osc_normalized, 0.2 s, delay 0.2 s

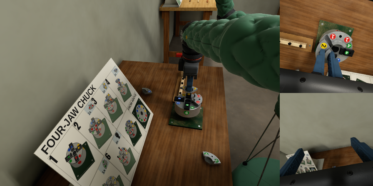R 551 -457 1307, 94 16 -30, 4 -93 -37, 110. L 563 -73 955, 0 0 -100, 26 97 0, 9. Camera 712 542 1416, 6 -79 -61, -100 -1 -8

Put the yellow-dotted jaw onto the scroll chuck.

[-0.006, -0.002, 0.002, 0.000, 0.000, 0.000, -1.00, -0.003, -0.003, 0.002, 0.000, 0.000, 0.000, 0.99]
